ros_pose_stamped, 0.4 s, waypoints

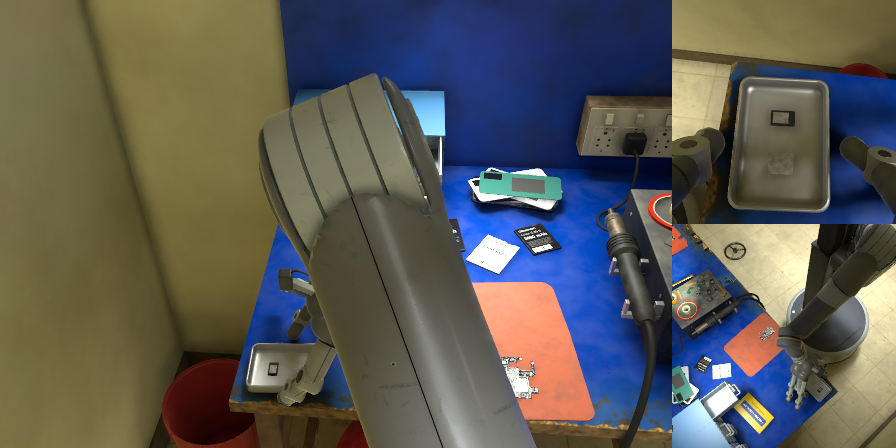R 333 -518 28, 57 4 -82, 7 -100 0, 94, tips 0 -61 176, 30 125 157, 0 57 178, -30 125 157. Camera 168 93 793, 11 -76 -64, -99 -11 -5
pose: {position: {x: 0.3330, y: -0.5178, z: 0.0281}, orientation: {x: -0.954, y: -0.032, z: -0.298, w: 0.012}}
gripper: {position: 0.0943}
thumb: {thumb_x: 0.0000, thumb_y: -0.0608, thumb_z: 0.1763}
index: {index_x: 0.0303, index_y: 0.1250, index_z: 0.1568}
middle: {middle_x: 0.0000, middle_y: 0.0568, middle_z: 0.1781}
ring: {ring_x: -0.0303, ring_y: 0.1250, ring_z: 0.1568}

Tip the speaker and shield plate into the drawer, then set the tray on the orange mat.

pose: {position: {x: 0.3331, y: -0.5180, z: 0.0209}, orientation: {x: -0.954, y: -0.031, z: -0.299, w: 0.010}}
gripper: {position: 0.0896}
thumb: {thumb_x: 0.0000, thumb_y: -0.0582, thumb_z: 0.1763}
index: {index_x: 0.0303, index_y: 0.1240, index_z: 0.1568}
middle: {middle_x: 0.0000, middle_y: 0.0564, middle_z: 0.1779}
ring: {ring_x: -0.0303, ring_y: 0.1240, ring_z: 0.1568}
